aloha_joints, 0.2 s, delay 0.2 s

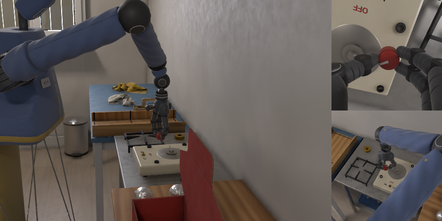R joints 117 10 -122 110 -56 16 69, 667 68 131, 0 0 -100, -48 88 0, 26, tips 0 -23 175, 15 25 178, -15 25 178. Torso joints 687. Camera 776 -1633 768, -5 96 -29, 100 6 3
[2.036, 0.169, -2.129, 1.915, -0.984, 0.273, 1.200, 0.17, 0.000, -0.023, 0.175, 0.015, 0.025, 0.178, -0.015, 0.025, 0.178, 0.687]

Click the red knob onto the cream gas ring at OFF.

[2.107, 0.230, -2.196, 2.049, -0.919, 0.251, 0.736, 0.07, 0.000, 0.012, 0.157, 0.015, -0.005, 0.165, -0.015, -0.005, 0.165, 0.687]
